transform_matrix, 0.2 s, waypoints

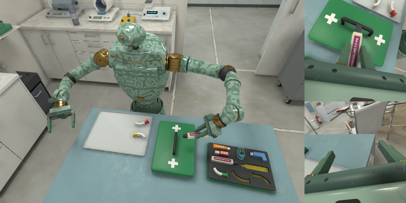R 616 -313 162, 88 41 -23, 42 -91 0, 110. L 529 397 139, 14 -67 -73, -98 -20 0, 25. Base. Camera 1086 302 931, -68 -16 -72, -18 98 -4
right matrix: 0.207 0.423 0.882 0.616 0.093 -0.906 0.413 -0.313 0.974 -0.003 -0.227 0.162; gripper: 0.110
left matrix: 0.149 -0.979 0.137 0.529 -0.717 -0.203 -0.667 0.397 0.681 0.001 -0.732 0.139; gripper: 0.025
base: 0.000 0.000 0.000

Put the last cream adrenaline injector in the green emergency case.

right matrix: 0.207 0.423 0.882 0.617 0.095 -0.906 0.412 -0.312 0.974 -0.002 -0.227 0.162
left matrix: 0.149 -0.979 0.137 0.529 -0.715 -0.203 -0.669 0.398 0.683 0.001 -0.731 0.139; gripper: 0.015
base: -0.004 0.033 -0.016
